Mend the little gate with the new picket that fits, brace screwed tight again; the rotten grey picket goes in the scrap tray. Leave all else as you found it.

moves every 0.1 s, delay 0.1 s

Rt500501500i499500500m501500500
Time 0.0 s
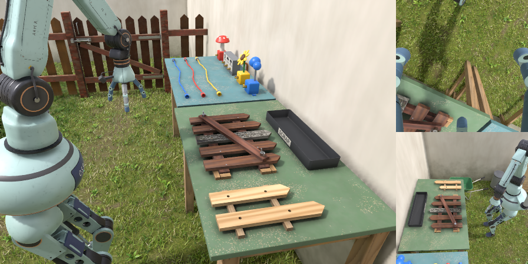C532 R423623511500600499479501598142t500418647i571541647m429541647e393495462

R504503497500504500500t500512500i490494500m510494500
R510508492500510500500
R517515486500518500500t500511499i491495499m509495499
R523521481500526500500t500507499i491495499m509495499
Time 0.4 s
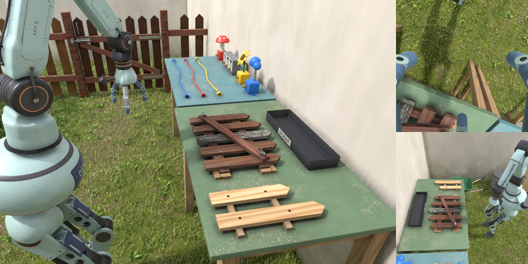C532 R426625509500600499490501599126t500429647i561535647m439535647e394496462

R525522480500528500500t500506500i490495500m510495500
R524520481500526500500t500505500i490494500m510494500
R519515485500521499500t500506500i489494500m511494500
R513511490500515499500t500507500i490494500m510494500
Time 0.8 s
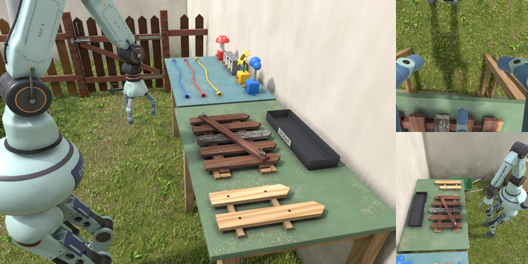C532 R437634500499600500529501596104t500437647i551529647m449529647e402499465

R507507494500508499500t500508500i490494500m510494500
Rt500508500i490494500m510494500
R501500499500501500500t500508500i490494500m510494500
Rt500509500i490494500m510494500
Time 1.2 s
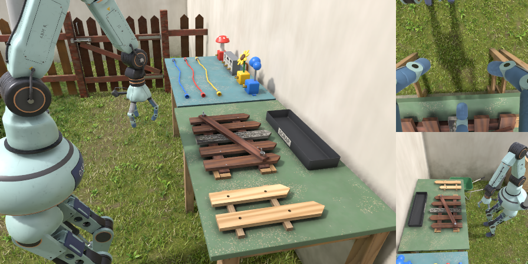C532 R439637498500600500539500592080t500446646i539523647m461523647e405501465

R500500500t500510500i491495500m509495500
Rt500512500i496497500m504497500
Rt500512500i497498500m503498500
Rt500502500i498499500m502499500
